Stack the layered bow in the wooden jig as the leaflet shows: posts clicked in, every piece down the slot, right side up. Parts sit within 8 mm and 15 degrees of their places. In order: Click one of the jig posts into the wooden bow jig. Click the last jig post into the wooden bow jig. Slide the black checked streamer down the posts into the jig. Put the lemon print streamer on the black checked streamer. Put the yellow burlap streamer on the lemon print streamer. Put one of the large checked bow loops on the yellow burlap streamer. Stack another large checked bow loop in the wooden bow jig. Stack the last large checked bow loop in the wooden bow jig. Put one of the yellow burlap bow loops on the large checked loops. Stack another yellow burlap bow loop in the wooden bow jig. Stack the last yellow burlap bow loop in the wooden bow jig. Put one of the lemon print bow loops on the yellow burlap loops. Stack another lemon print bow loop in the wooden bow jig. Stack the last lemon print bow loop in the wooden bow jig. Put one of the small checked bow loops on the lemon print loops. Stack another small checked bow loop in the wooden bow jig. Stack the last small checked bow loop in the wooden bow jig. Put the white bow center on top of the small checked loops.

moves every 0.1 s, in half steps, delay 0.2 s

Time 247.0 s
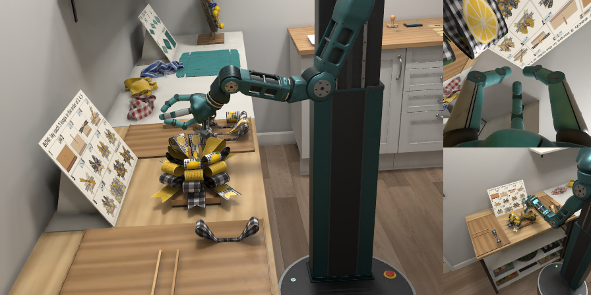C525 R442646623404520518477404483024t500480653i518510652m483510652e557628619

R531512574444552520500
R538516569444552520500
R542522565442552519500
R545526560443550517500
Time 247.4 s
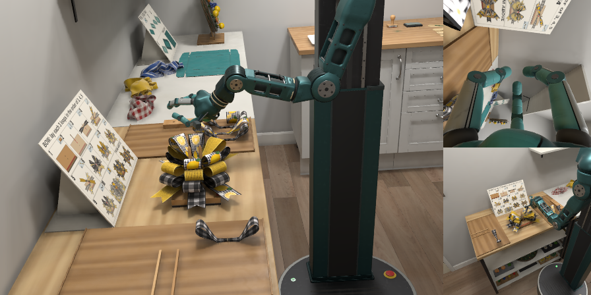C525 R448648640413519545494405529024t500480653i518510652m483510652e562630622

R546530554443550515500
R547534546443550517500
R549536538443550517500
R550538530441550515500
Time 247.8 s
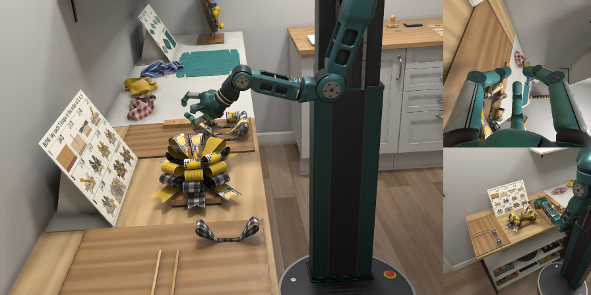C525 R458654653431533564523426563024t500480653i518510652m483510652e567632625

R551538524439550515500
R548538516439548515500
R545538507439548513500
R542534501439548513500
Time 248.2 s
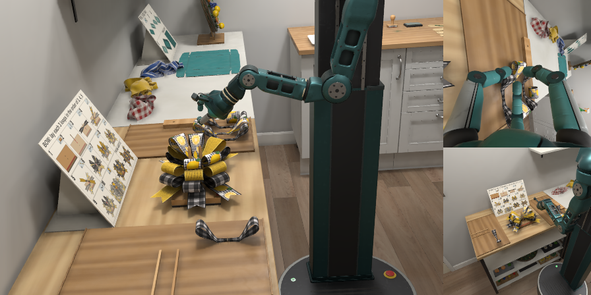C525 R469663659450556566556462574024t500480653i518510652m483510652e572633626

R542532492437546514500
R537528486437544514500
R533526481437544512500
R528518476437544514500
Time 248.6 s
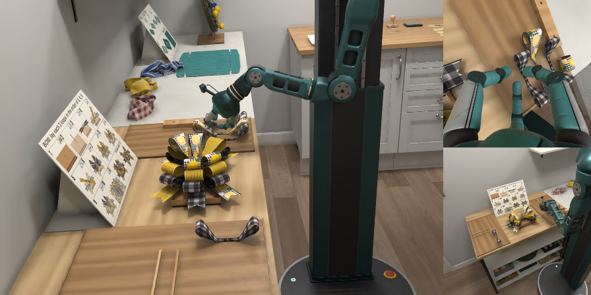C525 R479671658464579549581501558024t500480653i518510652m483510652e577634627

R525512471435542514500
R519504471439540513500
R515500472446536512500
R507498479460524508500
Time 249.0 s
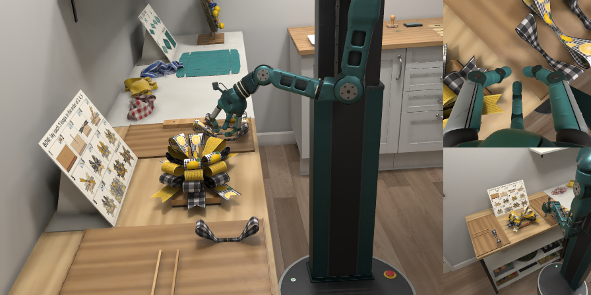C525 R485674652466592519593529523024t500480653i518510652m483510652e583635627

R504498488475514506500
R501498496
hold
hold
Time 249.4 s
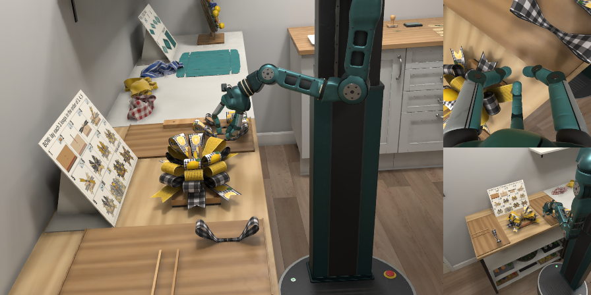C525 R486674647463593500593537499024t500480653i518510652m483510652e586635626

hold
B496500500
B485500500
B470500501
R501500506498500500500 B456500501
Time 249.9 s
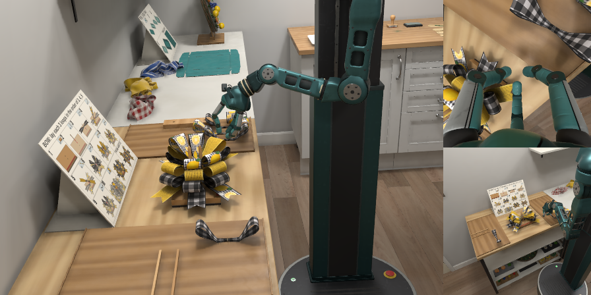C525 R486674647463593501593537499024t500480653i518510652m483510652e586635626

B447500501
R500500510 B443500502
B444500502
B450500501
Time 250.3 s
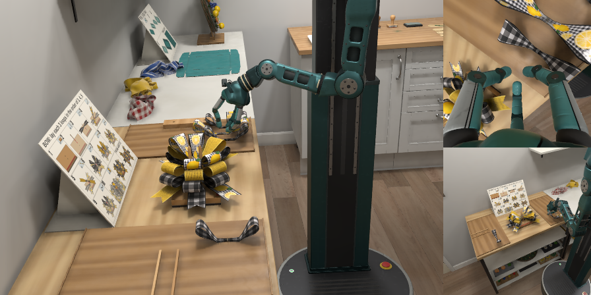C525 R486674664463593501593537499024t500480653i518510652m483510652e586635643

B462500501
B477500501
hold
hold
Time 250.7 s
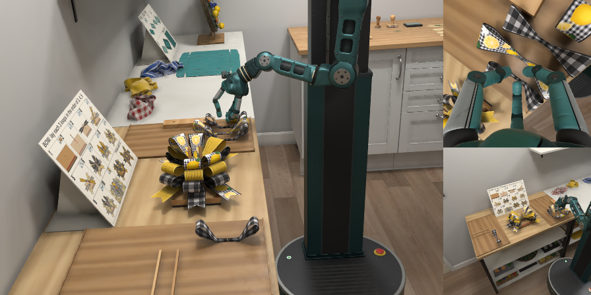C525 R486674685463593500593537500024t500480653i518510652m483510652e586635664

hold
hold
hold
hold
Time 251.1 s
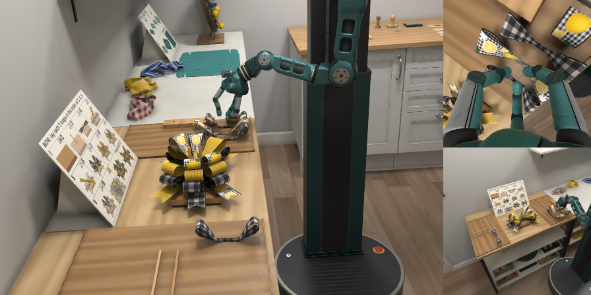C525 R486674686463593500593537500024t500480653i518510652m483510652e586635666

hold
hold
hold
R500512498
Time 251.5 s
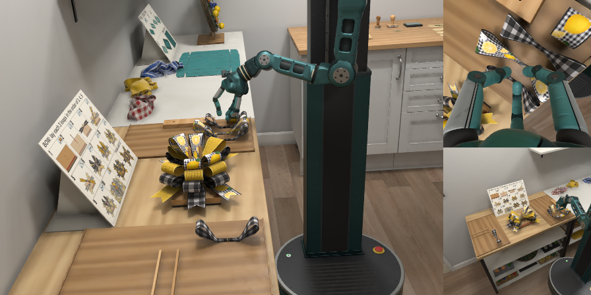C525 R486674687463593500593537500024t500480653i518510652m483510652e586635666

R500526500500502500500
R498546502
R498560500500502500500
R500554498
